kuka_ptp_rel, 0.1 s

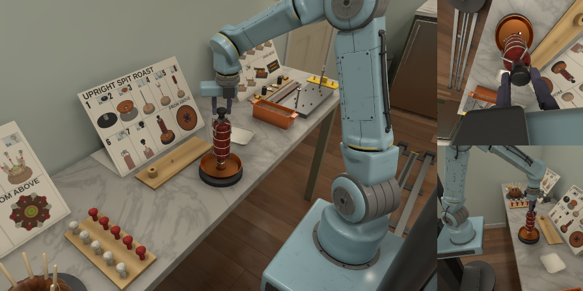R joints 29 17 28 109 -27 67 -149, 490 -48 248, 0 0 -100, 73 68 0, 30. Torso joints 535. Base. Camera 5 611 722, 49 -63 -60, -78 -62 1

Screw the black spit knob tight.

PTP_REL {A1 -1.73, A2 -0.39, A3 -1.85, A4 0.30, A5 0.87, A6 -0.27, A7 10.47}
GRIP(24.7)
